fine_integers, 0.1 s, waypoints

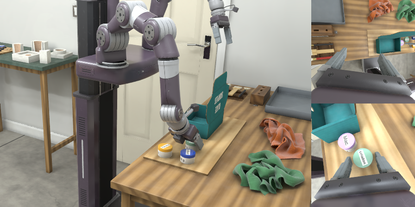R 420 -188 40, 13 66 -74, 98 -19 0, 70. L 351 351 345, 37 -22 -90, -24 -96 13, 94. Base. Camera 854 -1417 660, -41 85 -34, 89 45 4
41985,-18755,4010,-19787,-16395,-7624,6978,35112,35110,34478,28830,-3193,5977,9400,0,0,0

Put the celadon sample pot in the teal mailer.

42012,-18306,3498,-19827,-16393,-7690,6978,35055,35079,34487,28825,-3193,5989,9400,51,42,0
